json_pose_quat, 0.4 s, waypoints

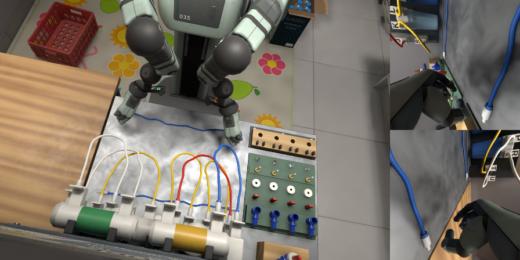R 398 -209 39, 0 -57 -82, 100 -4 2, 10, tips 14 23 90, 14 56 91, 5 36 62, -8 34 55. L 401 219 39, 0 58 -81, -100 -3 -2, 10, tips 15 -23 91, 15 -55 92, 5 -36 62, -8 -34 55. Base. Camera 810 40 956, -41 2 -91, -16 98 10
{"right": {"position": [0.398, -0.209, 0.039], "rotation": [0.216, 0.690, 0.658, -0.209], "gripper": 0.010, "thumb": [0.014, 0.023, 0.090], "index": [0.014, 0.056, 0.091], "middle": [0.005, 0.036, 0.062], "ring": [-0.008, 0.034, 0.055]}, "left": {"position": [0.401, 0.219, 0.039], "rotation": [0.219, -0.688, 0.659, 0.211], "gripper": 0.010, "thumb": [0.015, -0.023, 0.091], "index": [0.015, -0.055, 0.092], "middle": [0.005, -0.036, 0.062], "ring": [-0.008, -0.034, 0.055]}, "base": [0.000, 0.000, 0.000]}

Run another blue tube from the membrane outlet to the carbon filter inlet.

{"right": {"position": [0.393, -0.209, 0.040], "rotation": [0.218, 0.691, 0.658, -0.208], "thumb": [0.015, 0.022, 0.090], "index": [0.014, 0.055, 0.091]}, "left": {"position": [0.396, 0.220, 0.041], "rotation": [0.221, -0.688, 0.659, 0.210], "middle": [0.005, -0.037, 0.063], "ring": [-0.009, -0.034, 0.055]}, "base": [-0.049, 0.002, -0.002]}
